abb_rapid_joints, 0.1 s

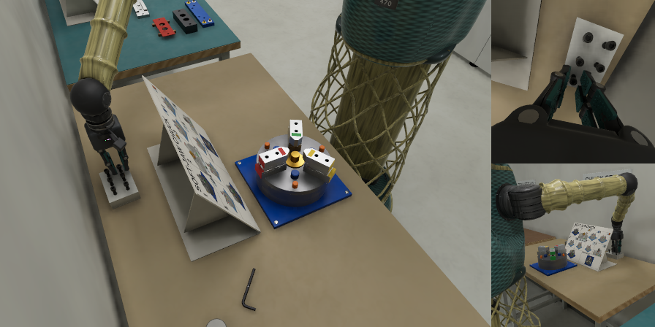R joints 101 41 45 72 112 57 -42, 875 -418 71, 0 1 -100, 90 -44 0, 21. Torso joints 804. Base. Camera 1197 246 832, -53 -37 -76, -58 81 1
MoveAbsJ [100.6,40.6,44.8,72.4,112.4,56.8,-42.4], vmax, fine, tool0;
g_MoveTo 20.9;
Set_torso [803.6];
Set_base [0.0,0.0,0.0];

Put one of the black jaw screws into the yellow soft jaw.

MoveAbsJ [100.5,40.6,44.8,72.4,112.5,56.8,-42.4], vmax, fine, tool0;
g_MoveTo 0.0;
